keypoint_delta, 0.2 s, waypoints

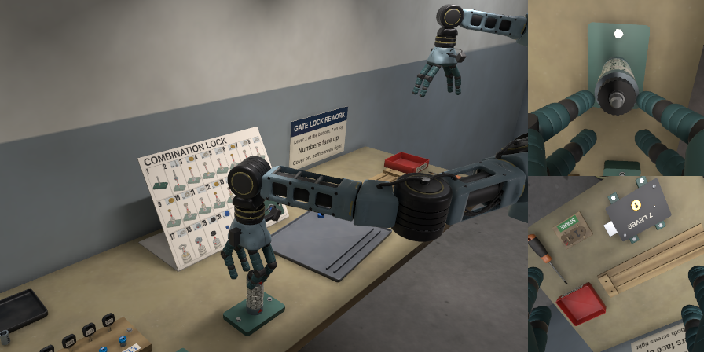R 552 281 1377, 0 100 0, -95 0 -30, 112, tips 19 -66 131, 19 66 131, -19 66 131, -19 -66 131. L -20 545 758, 0 100 0, 74 0 -67, 33, tips 18 24 131, 19 -25 131, -19 -25 131, -19 24 131. Base. Camera 660, 1 39 92, 100 -2 0

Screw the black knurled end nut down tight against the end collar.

R500500500500500500500500500 L500500500485499514516500486t500492500i500508501m500508501r500492501
